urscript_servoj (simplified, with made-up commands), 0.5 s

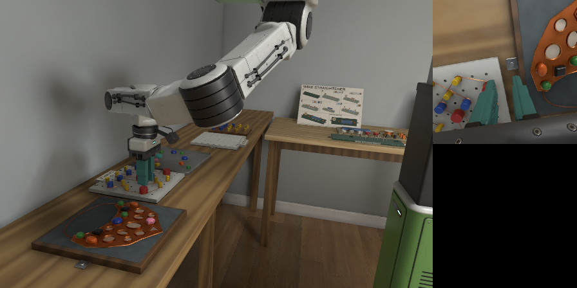R joints -79 68 107 112 -63 -84 -37, 670 104 78, 1 0 -100, 1 100 0, 25. Torso joints 541. Base. Camera 279 904 431, 22 -94 -27, -97 -25 5
servoj([-1.3779, 1.1890, 1.8600, 1.9544, -1.1012, -1.4621, -0.6485])
rq_move(188)
set_torso([0.541])
set_base([0.000, 0.000, 0.0000])

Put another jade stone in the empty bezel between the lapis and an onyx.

servoj([-1.1043, 1.0711, 1.8221, 2.0306, -1.0178, -1.5848, -0.9752])
set_base([0.000, 0.000, 0.0003])
